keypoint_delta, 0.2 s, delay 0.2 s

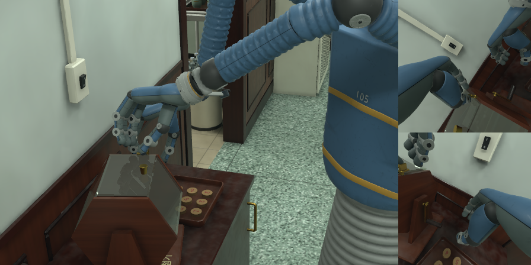R -189 937 1740, -18 95 -25, -98 -17 4, 64, tips 27 30 198, 37 120 200, 7 120 200, -22 121 194. L -202 781 1522, -44 87 -21, 79 27 -54, 20, tips 26 -49 199, 37 -95 200, 7 -94 199, -22 -95 194. Camera 1146, -1 45 90, 100 3 0

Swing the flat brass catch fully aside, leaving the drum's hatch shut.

R500500500504501500496499500t500500501i500500500m501500499r500500500 L500500504493498509502500506t501497500i500500500m500500500r500500500
